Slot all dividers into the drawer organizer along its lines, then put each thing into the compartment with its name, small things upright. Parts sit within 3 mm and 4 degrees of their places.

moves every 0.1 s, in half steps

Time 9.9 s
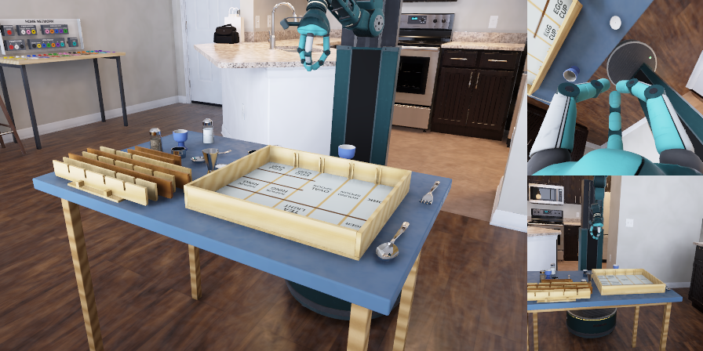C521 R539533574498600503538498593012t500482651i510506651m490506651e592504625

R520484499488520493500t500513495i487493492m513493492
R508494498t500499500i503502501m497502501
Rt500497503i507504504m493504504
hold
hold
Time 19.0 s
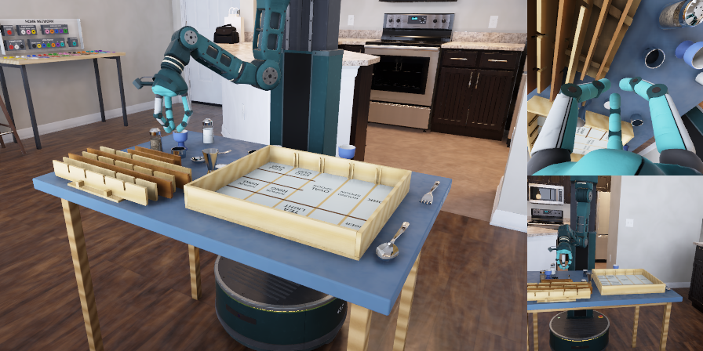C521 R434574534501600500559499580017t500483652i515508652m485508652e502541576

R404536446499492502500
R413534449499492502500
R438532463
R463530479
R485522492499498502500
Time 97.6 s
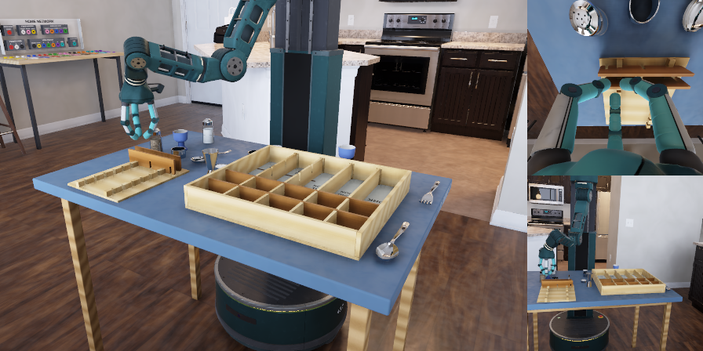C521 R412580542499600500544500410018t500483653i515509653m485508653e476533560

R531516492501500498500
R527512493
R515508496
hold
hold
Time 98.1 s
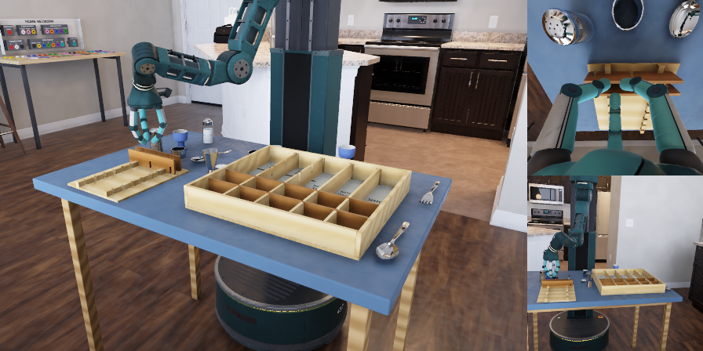C521 R417583541500600500544500410018t500483653i515509653m485508653e479534561

hold
R502512501
R502524501
R502530501
R500528500
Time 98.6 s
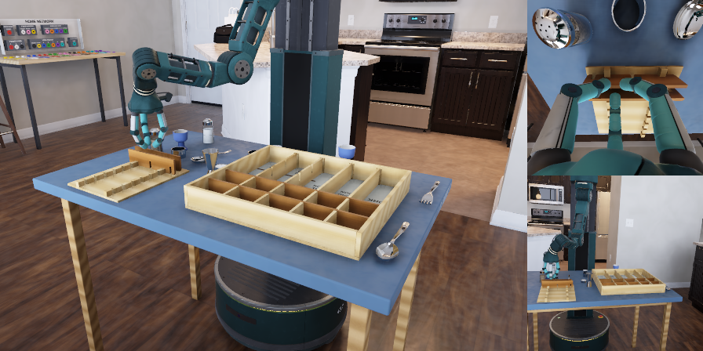C521 R418587541500600500544500410018t500483653i515509653m485508653e480534561

R500526500
R500520500
R500512500
hold
hold
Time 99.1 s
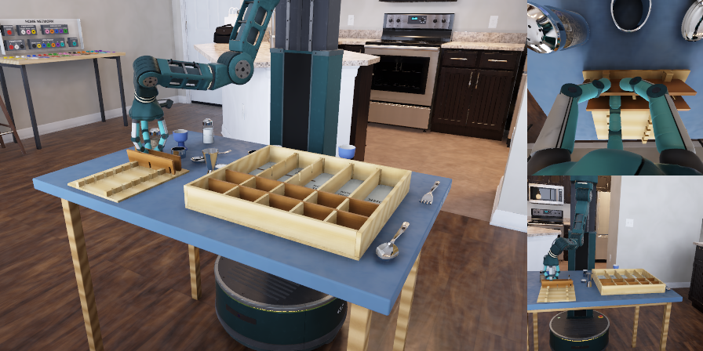C521 R418591541500600500544500410018t500483653i515509653m486508653e480535561

Rt500503500i497498500m503498500
Rt500505500i495497500m505497500
Rt500505500
Rt500506500i495497500
Rt500500499i494497499m501500499
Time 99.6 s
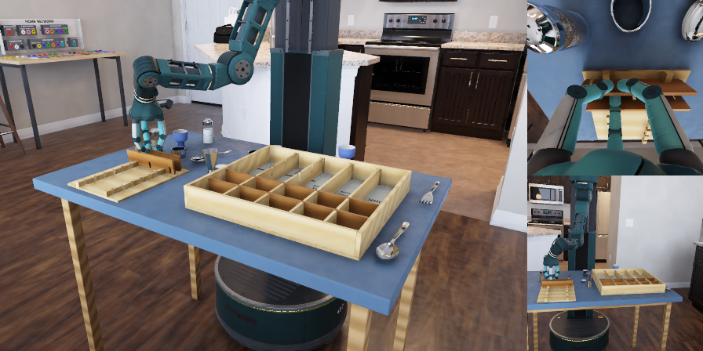C521 R418591541500600500544500410009t500489653i510506653m488507654e480535561

Rt500499499i494497499
Rt500502499i498499499m504498498
Rt500515494i484491489m519489489
Rt500526485i471483475m532481475
Rt500530478i464479463m540477462
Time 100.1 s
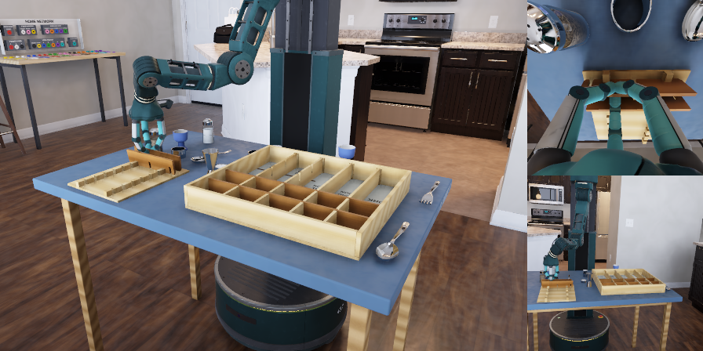C521 R417591541500600500544500410001t500494651i506503651m488507653e480535561

R500496500i465480465
R500478500m539477463
R500458500498500501500
R499440498498502501500
R495432489495506504500
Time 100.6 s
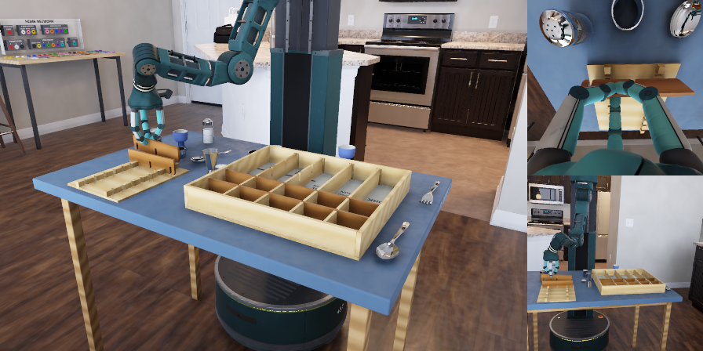C521 R417581541499600499543499410000t500494650i505503651m489507653e480534561

R484442459479520514500
R476464428466536526500
R478492413465550532500
R486514411470556533500
R497532420477558531500
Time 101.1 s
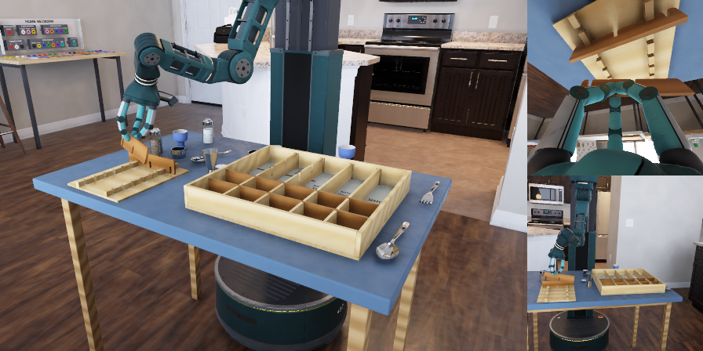C521 R412577521469593480508481402000t500494650i505503651m489507653e480533557

R508540429484558531500
R516540438488558532500
R520532443490558532500
R526522443490560530500
R530512444487562527500
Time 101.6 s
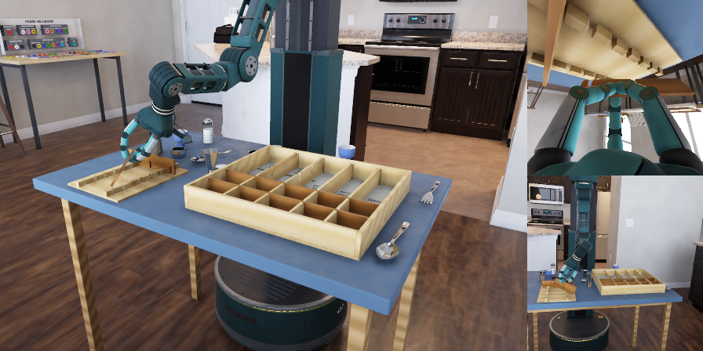C521 R416585505438578497464468412000t500494650i505503651m489507653e484531546

R538504448483566521500
R545500452477572515500
R551496461472578506500
R554494469468582496500
R557490472468582488500
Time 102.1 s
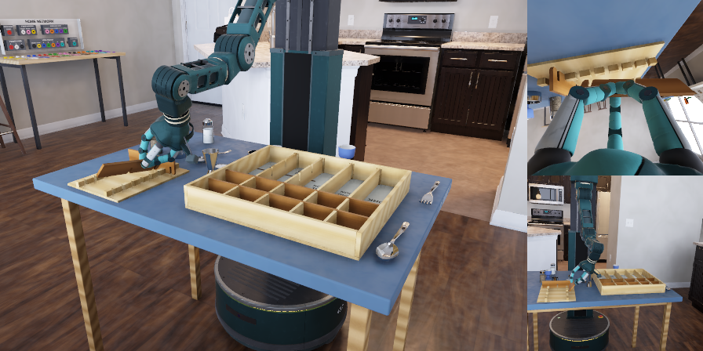C521 R429585494440576524422450463000t500494650i505503651m489507653e482522532

R559484473466582482500
R563474472463582479500
R567466473463580477500
R574456482463576479500
R582450490466570482500
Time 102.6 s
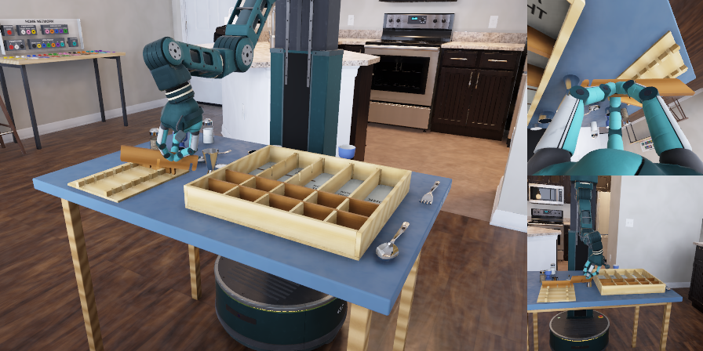C521 R449577488476593528414466539000t500494650i505503651m489507653e481523534

R598450500469560486500
R610454509472550489500
R623466516477544492500
R629478516482540495500
R633492517488534495500
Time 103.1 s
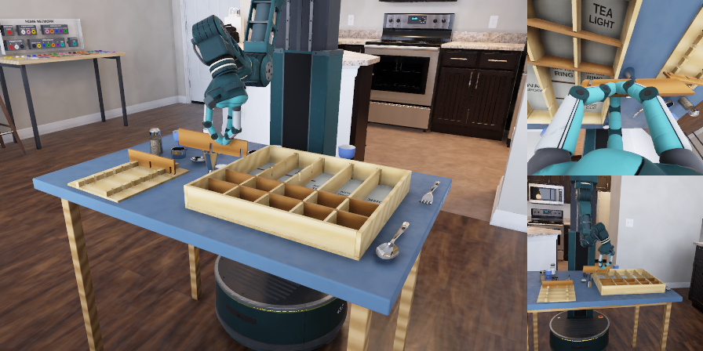C521 R481568490492599513437485576000t500494650i505503651m489507653e495535549

R633502517490530494500
R629510516490526494500
R621518518490522494500
R594524518493516496500
R564526514495510497500
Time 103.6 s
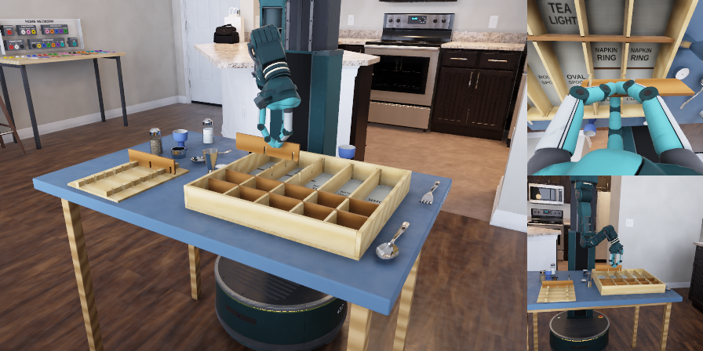C521 R511572494498600507452493588000t500494650i505503651m489507653e507540564

R533526506
R509524502
R499514498
hold
hold
hold
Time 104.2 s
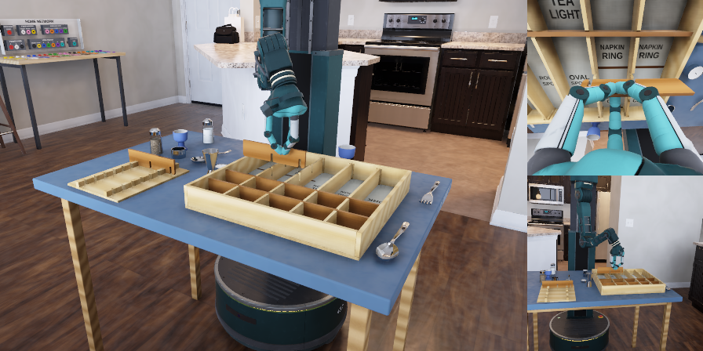C521 R513576494498600506453494588000t500494650i505503651m489507653e508541568

R499500502499500498500
R497502503
R499508502
R498514501
R498522501
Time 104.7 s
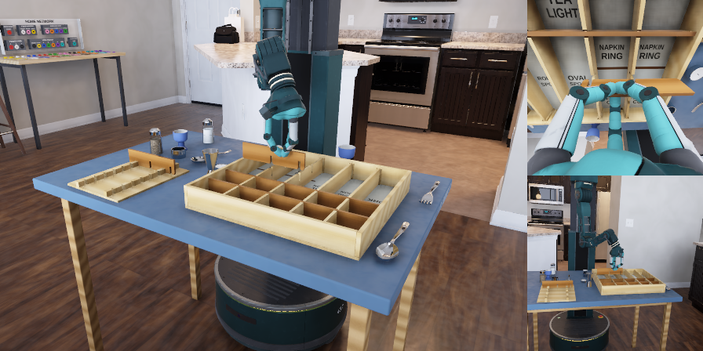C521 R513578494499600506453494588000t500494650i505503651m489507653e508541569

R498528501
R498532501
R500532500
R500530500
R500528500
